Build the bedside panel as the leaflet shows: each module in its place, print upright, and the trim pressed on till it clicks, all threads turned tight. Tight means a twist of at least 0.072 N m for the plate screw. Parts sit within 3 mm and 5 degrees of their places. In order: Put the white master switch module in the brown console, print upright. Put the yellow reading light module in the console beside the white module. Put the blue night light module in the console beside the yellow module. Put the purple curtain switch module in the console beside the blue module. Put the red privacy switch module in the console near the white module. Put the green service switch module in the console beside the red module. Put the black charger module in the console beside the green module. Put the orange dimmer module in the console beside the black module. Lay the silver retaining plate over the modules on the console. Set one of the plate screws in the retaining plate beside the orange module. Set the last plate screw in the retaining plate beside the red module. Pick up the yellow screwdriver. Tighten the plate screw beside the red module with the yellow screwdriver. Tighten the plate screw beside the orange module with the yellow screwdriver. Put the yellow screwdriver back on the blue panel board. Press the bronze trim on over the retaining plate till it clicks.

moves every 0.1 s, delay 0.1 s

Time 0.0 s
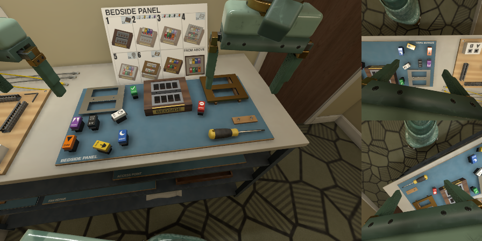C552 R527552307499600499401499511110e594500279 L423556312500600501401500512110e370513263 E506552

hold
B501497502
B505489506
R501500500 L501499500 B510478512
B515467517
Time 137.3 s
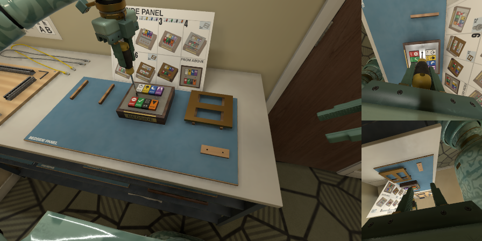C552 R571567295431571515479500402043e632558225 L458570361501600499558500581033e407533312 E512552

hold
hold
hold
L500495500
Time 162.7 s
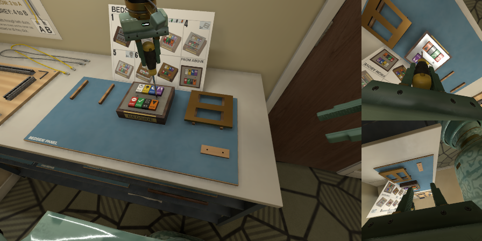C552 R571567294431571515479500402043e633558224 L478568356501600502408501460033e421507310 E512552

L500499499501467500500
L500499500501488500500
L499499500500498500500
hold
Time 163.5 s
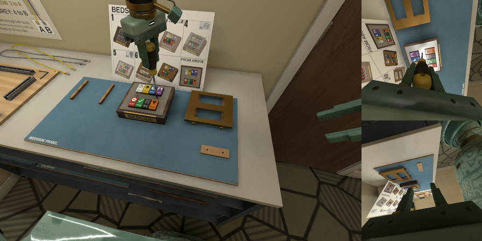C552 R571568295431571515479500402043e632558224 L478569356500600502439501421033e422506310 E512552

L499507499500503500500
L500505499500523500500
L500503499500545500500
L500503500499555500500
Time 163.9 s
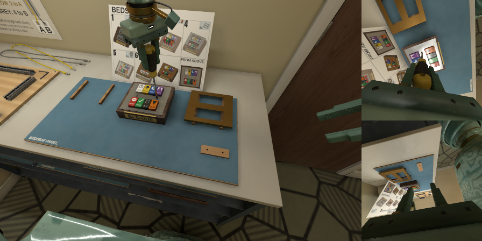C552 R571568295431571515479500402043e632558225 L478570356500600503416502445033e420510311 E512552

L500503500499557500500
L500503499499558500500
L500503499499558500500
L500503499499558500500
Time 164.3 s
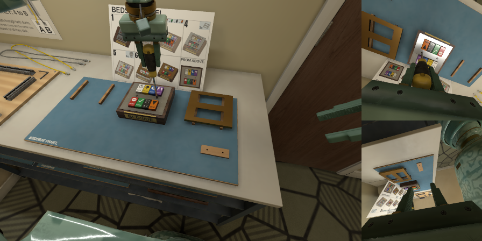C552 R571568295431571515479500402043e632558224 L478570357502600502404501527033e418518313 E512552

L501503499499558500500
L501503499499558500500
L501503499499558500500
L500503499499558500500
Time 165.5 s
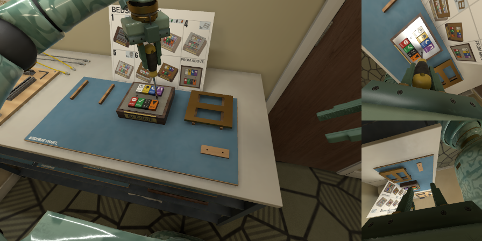C552 R571568295431571515479500402043e632558224 L478570356500600499595501530033e421537317 E512552

L500503499499558499500e502508501
L500503499499558500500e500501500
L500503499499554500500e499500500
L500503499499534500500
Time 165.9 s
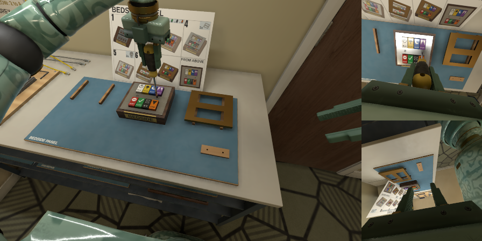C552 R571568295431571515479500402043e632558225 L478570356499600500586501449033e421538317 E512552

L500503499499512500500
hold
hold
L500498499
L500494499499497499500
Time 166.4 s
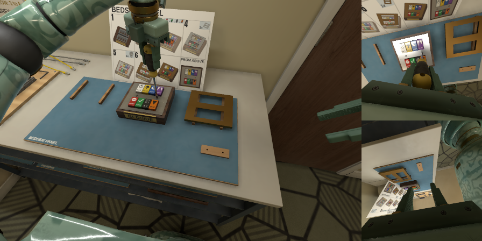C552 R571567294431571515479500402043e632558225 L478570356498600501580502440033e421538317 E512552

L500494499499477499500
L500496499500455499500
L500498499500445500500
L500499500500443500500
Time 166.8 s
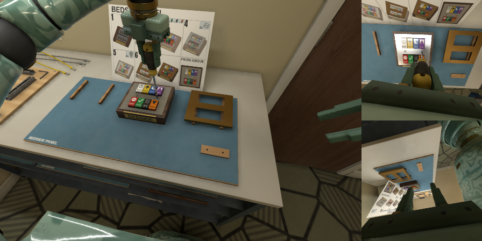C552 R571567294431571515479500402043e632558224 L478569356500600499598500481033e420532316 E512552

L500499500500443500500
L500499500500443500500
L500499500500443500500
L500499500500443500500
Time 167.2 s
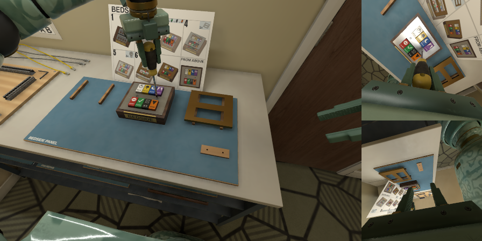C552 R571567294431571515479500402043e633558224 L478569356501600498579500562033e419525315 E512552

L499499500500443500500
L499499500500443500500
L499499500500444500500
L500499499501444500500
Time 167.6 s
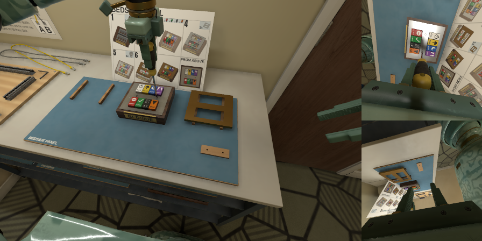C552 R571567294431571515479500402043e632558224 L478569356502600499505501600033e418518313 E512552

L500499499500443500500
L499499500500443500500e502482494
L499499500500444500500
L499498500500443500500
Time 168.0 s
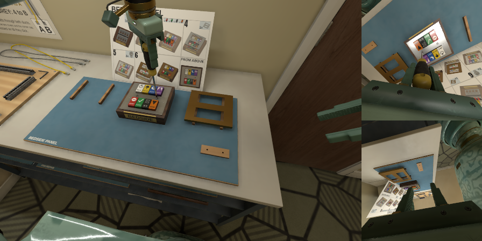C552 R571567294431571515479500402043e632558224 L478569356502600501436501577033e419513312 E512552

L500498499500443499500
L500499499501443500500e503491497
L499499499500443500500e501497499
L499500499500443500500e502500501
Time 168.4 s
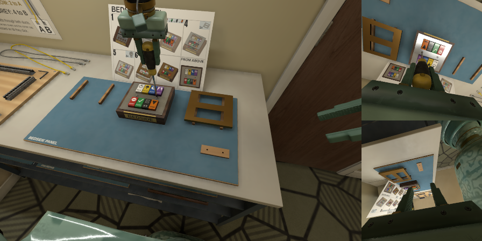C552 R571567294431571515479500402043e632558224 L478568356501600502400501501033e421507310 E512552

L500500499500443500500e501500500
L500499499500447500500
L500499500500467499500
hold
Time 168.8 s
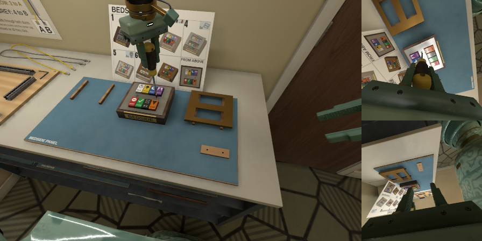C552 R571568295431571515478500402043e633558224 L478569356500600502432501427033e422506309 E512552

L499499499500498500500
hold
hold
L500500500
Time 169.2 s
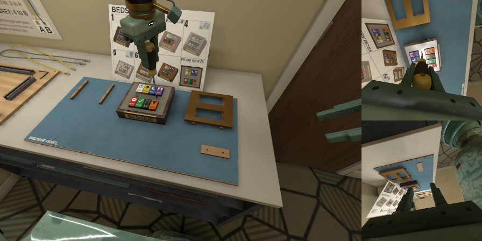C552 R571568295431571515479500402043e632558224 L477569356500600502440501420033e422505309 E512552

L500501501
L500504500
L500507500501504500500
L500505500501524500500
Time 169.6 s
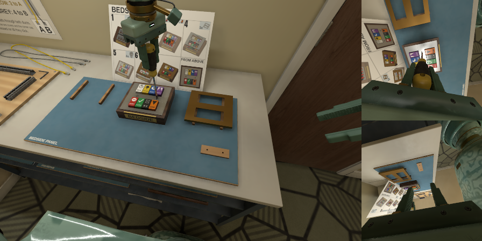C552 R571568295431571515479500402043e632558224 L478571357500600502438502422033e422506310 E512552

L500503500500545500500
L500503500499555500500
L500503500499557500500
L500503500500558500500
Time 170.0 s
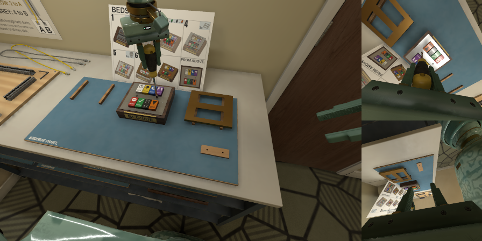C552 R571568295431571515478500402043e632558224 L478571357501600502404501474033e420511311 E512552

L500503500500558500500
L500503500500558500500
L500503500500558500500
L501503500500558500500
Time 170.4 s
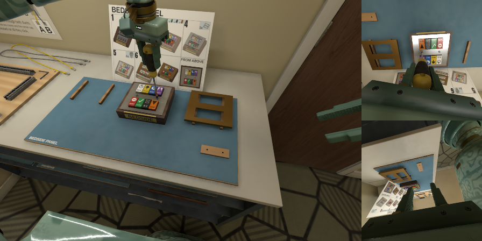C552 R571568295431571515478500402043e632558225 L478570357502600501424501564033e418521314 E512552

L501503500500558500500
L500503499500557500500
L500503499500558499500
L500503499500558500500
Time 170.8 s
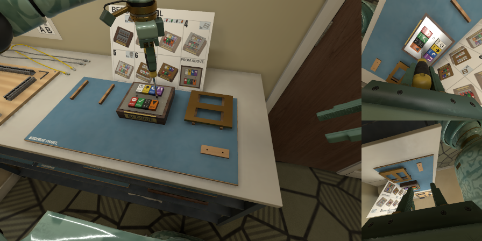C552 R571568295431571515478500402043e632558225 L478570357502600500488500599033e418526315 E512552

L501503499500558500500
L501503499499558500500
L500503499499558500500
L500503499499557499500
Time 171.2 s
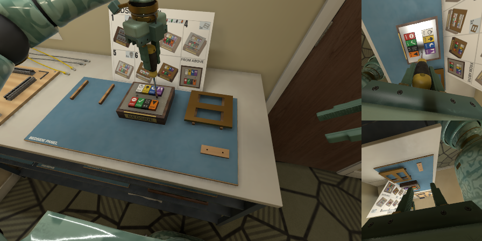C552 R571568295431571515479500402043e632558224 L478571356500600499575501566033e420533316 E512552

L500503499499557499500
L500503499500558499500
L500503499500558499500e501511501
L500503499499558499500e499505500
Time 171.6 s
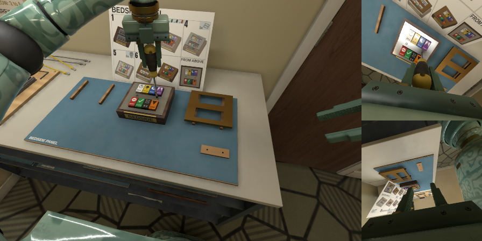C552 R571568295431571515479500402043e632558225 L478570356499600499599501487033e422538317 E512552

L500503499499554499500e499503500
L500503499499534499500
L500503499499513499500
hold
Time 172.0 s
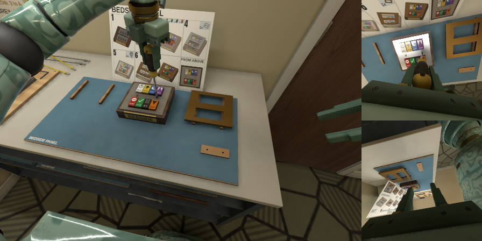C552 R571567295431571515479500402043e633558225 L478570356498600500580501441033e422538317 E512552

hold
L501498499
L501494499500496499500
L501493499500476499500
L500496499500455500500
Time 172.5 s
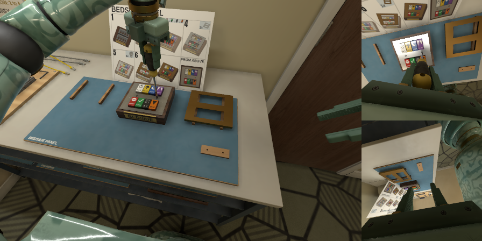C552 R571567294431571515479500402043e632558224 L478569356499600500584501445033e421536317 E512552

L500498500500445500500
L500499500500443499500
L500499500500443499500
L499499500500444500500
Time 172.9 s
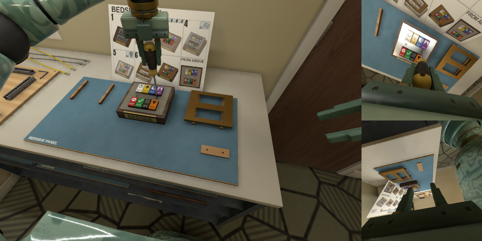C552 R571567294431571515479500402043e632558224 L478569356500600499599500513033e420531316 E512552

L499499500500443500500
L500499500500443500500
L500499500500443500500
L500499500500443500500
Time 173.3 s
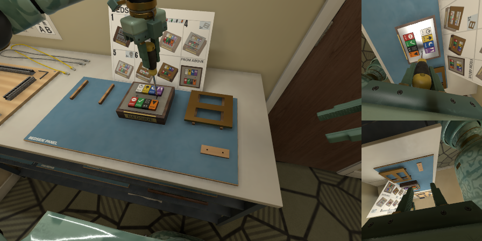C552 R571567294431571515479500402043e632558224 L478569356502600499546500589033e419522314 E512552

L499499500500443500500
L499499500500443500500
L499499500500444500500
L499499500500444500500e503482495
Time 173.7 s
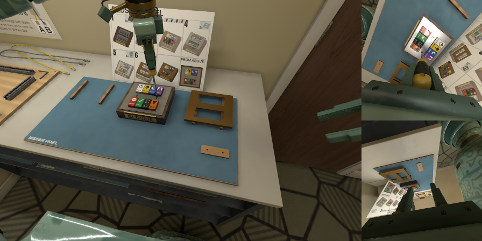C552 R571567294431571515479500402043e632558224 L478569357503600500473501596033e418517313 E512552

L499499499500443500500
L499498499500443500500
L499499499500443500500
L500499500500443500500e503489495
